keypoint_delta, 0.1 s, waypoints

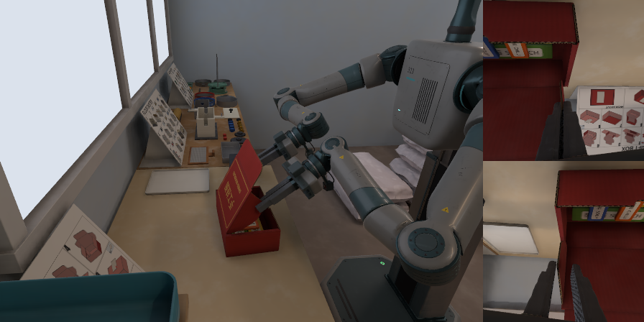R 36 475 904, -82 56 -8, 5 -7 -100, 24. L 60 486 691, -80 55 -23, 32 7 -94, 2. Base. Camera 644, 1 45 89, 100 -1 0

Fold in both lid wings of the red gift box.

R489464545521527474528527484 L500500501499500505502501497 B500500500
